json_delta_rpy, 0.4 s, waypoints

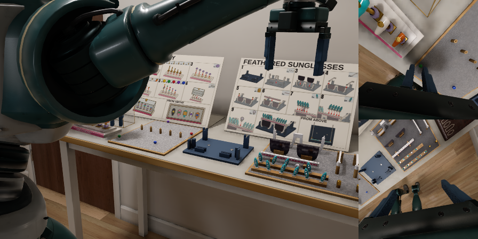R 489 -257 297, 0 0 -100, 0 -100 0, 110. L 332 300 60, 0 1 -100, 77 -64 -1, 19. Base. Camera -120 -647 376, 58 76 -28, 79 -61 1

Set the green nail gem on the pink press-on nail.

{"right": {"position": {"x": -0.2, "y": -0.1, "z": 0.0}}, "left": {"position": {"x": 1.8, "y": -11.4, "z": -15.2}, "rotation": {"roll": -0.5, "pitch": -0.1, "yaw": 0.1}}, "base": {"forward": 0.0, "left": 0.1, "turn_left": 0.0}}
